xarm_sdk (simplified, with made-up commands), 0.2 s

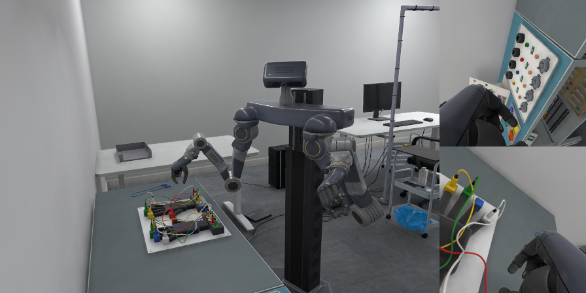R 356 -418 875, -6 -7 -100, 82 -57 -1, 11, tips 15 28 125, 15 65 125, 7 44 74, -10 40 66, -21 39 59. L 321 447 995, 20 61 -77, -95 31 0, 11, tips 15 -28 124, 15 -66 126, 6 -43 74, -10 -40 66, -22 -39 60. Base. Camera 1158 919 1451, -61 -76 -25, -77 63 -4
right.set_servo_cartesian([355.7, -418.0, 875.3, -179.7, 5.2, 55.4])
right.set_gripper_position(97)
right.move_thumb(15.3, 28.4, 124.7)
right.move_index(15.3, 65.1, 125.4)
right.move_middle(6.6, 43.7, 73.7)
right.move_ring(-10.1, 40.0, 65.8)
right.move_little(-21.5, 38.8, 59.1)
left.set_servo_cartesian([320.8, 447.1, 995.0, -179.8, 40.0, -107.9])
left.set_gripper_position(99)
left.move_thumb(15.1, -28.2, 124.1)
left.move_index(15.1, -65.6, 125.7)
left.move_middle(6.4, -43.2, 74.1)
left.move_ring(-10.1, -40.3, 66.2)
left.move_little(-21.5, -39.4, 59.7)
base.move(0.0, 0.0, 0.0)

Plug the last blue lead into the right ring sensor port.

right.set_servo_cartesian([353.2, -446.9, 872.2, -180.0, 11.4, 48.2])
right.move_thumb(15.2, 27.8, 124.6)
right.move_index(14.9, 65.5, 125.1)
right.move_middle(6.6, 43.8, 73.9)
right.move_ring(-10.2, 39.9, 65.8)
right.move_little(-21.1, 38.8, 59.1)
left.set_servo_cartesian([320.6, 447.1, 995.1, -179.8, 40.1, -107.9])
left.set_gripper_position(100)
left.move_thumb(15.1, -28.8, 124.3)
left.move_index(14.6, -65.7, 125.7)
left.move_middle(6.3, -43.3, 74.3)
left.move_ring(-10.1, -40.4, 66.5)
left.move_little(-21.0, -39.5, 59.1)
base.move(0.0, -0.1, 0.0)
